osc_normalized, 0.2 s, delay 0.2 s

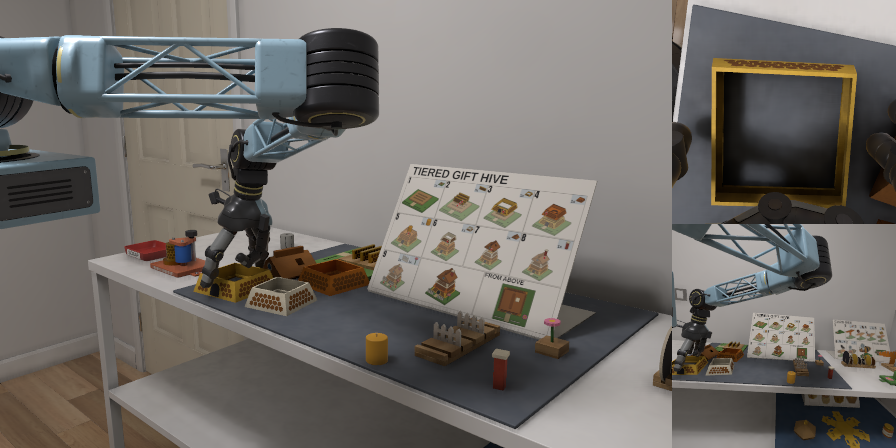R 590 107 54, -1 27 -96, 100 9 1, 138, tips 0 -84 175, 30 87 178, 0 76 178, -30 -25 119. Camera -246 -942 443, 73 65 -22, 66 -75 -2

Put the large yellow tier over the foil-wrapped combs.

[-0.001, -0.002, 0.000, 0.000, 0.000, 0.000, -0.71, 0.000, 0.043, 0.006, 0.000, 0.000, 0.000, 0.000, -0.037, 0.009, 0.000, 0.000, 0.000]
